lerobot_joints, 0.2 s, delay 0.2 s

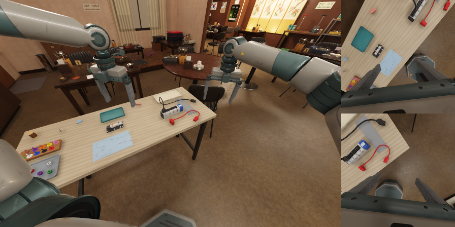R joints 98 16 -89 68 -84 96 -127, 719 -80 234, 0 0 -100, 0 -100 0, 128. L joints -27 128 29 116 119 -73 40, 493 380 281, 0 0 -100, 0 -100 0, 128. Torso joints 676. Camera 136 25 607, 71 21 -68, 28 -96 0
{"right_j1.pos": 98.4, "right_j2.pos": 16.2, "right_j3.pos": -88.5, "right_j4.pos": 68.4, "right_j5.pos": -84.0, "right_j6.pos": 96.5, "right_j7.pos": -127.3, "right_grip.pos": 100, "left_j1.pos": -26.6, "left_j2.pos": 127.9, "left_j3.pos": 28.8, "left_j4.pos": 116.4, "left_j5.pos": 119.2, "left_j6.pos": -72.9, "left_j7.pos": 40.1, "left_grip.pos": 100, "t1.pos": 676.2}

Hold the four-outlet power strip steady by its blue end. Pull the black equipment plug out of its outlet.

{"right_j1.pos": 98.5, "right_j2.pos": 16.1, "right_j3.pos": -88.7, "right_j4.pos": 68.3, "right_j5.pos": -83.8, "right_j6.pos": 96.4, "right_j7.pos": -127.3, "right_grip.pos": 100, "left_j1.pos": -26.6, "left_j2.pos": 128.0, "left_j3.pos": 28.8, "left_j4.pos": 116.4, "left_j5.pos": 119.3, "left_j6.pos": -73.0, "left_j7.pos": 40.2, "left_grip.pos": 100, "t1.pos": 633.3}
